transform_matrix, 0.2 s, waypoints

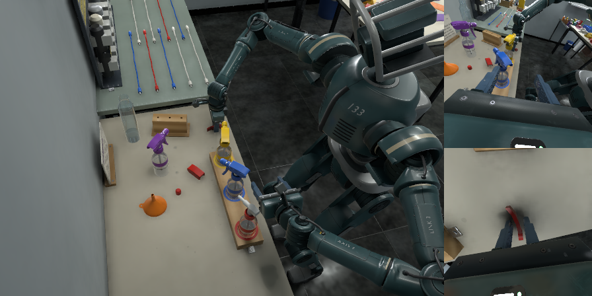R 393 -358 12, 0 -1 -100, -8 -100 1, 24. L 366 109 250, 0 -93 -37, -100 0 0, 73. Base. Camera 678 589 1087, -20 -60 -78, -96 27 4
right matrix: 0.997 -0.082 -0.002 0.393 -0.082 -0.997 -0.012 -0.358 -0.001 0.012 -1.000 0.012; gripper: 0.024
left matrix: -0.002 -1.000 0.001 0.366 -0.374 -0.001 -0.927 0.109 0.927 -0.003 -0.374 0.250; gripper: 0.073
base: 0.000 0.000 0.000

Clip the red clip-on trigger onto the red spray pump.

right matrix: 0.997 -0.082 -0.002 0.393 -0.082 -0.997 -0.012 -0.358 -0.001 0.012 -1.000 0.011; gripper: 0.000
left matrix: -0.002 -1.000 0.001 0.366 -0.374 -0.001 -0.927 0.109 0.927 -0.002 -0.374 0.250
